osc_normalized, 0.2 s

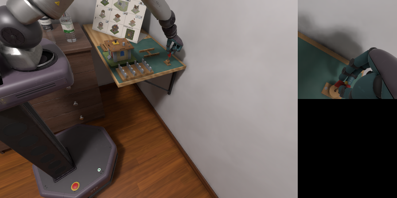R 708 -58 870, -3 16 -99, 98 -17 -6, 6, tips 15 36 124, 24 57 126, 7 56 125, -10 40 66, -21 39 60. Base. Camera 68 -573 1293, 48 49 -73, 77 -63 9

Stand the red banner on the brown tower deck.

[0.003, -0.001, -0.016, 0.008, -0.008, -0.013, 1.00, 0.000, 0.012, 0.000, 0.001, -0.020, 0.001, 0.000, -0.017, 0.001, 0.000, 0.000, 0.000, 0.000, 0.000, 0.000, 0.000, 0.000, 0.000]
